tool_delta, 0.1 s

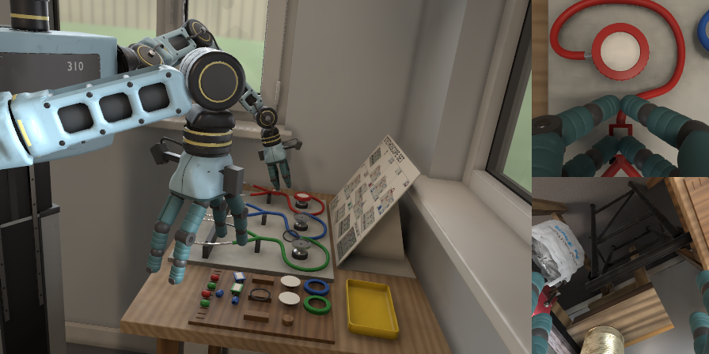R -59 278 521, 0 100 0, 55 0 84, 112, tips 19 -66 131, 19 66 131, -19 66 131, -19 -66 131. L 96 454 1323, 34 94 -4, -11 0 -99, 0, tips 19 7 130, 19 -8 130, -19 -8 130, -19 6 130. Base. Camera 522, 3 31 95, 100 -9 0

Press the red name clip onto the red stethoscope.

R500500500500500500500 L497501506500500500502t500501501i500498501m500499501r500503501 B500500500
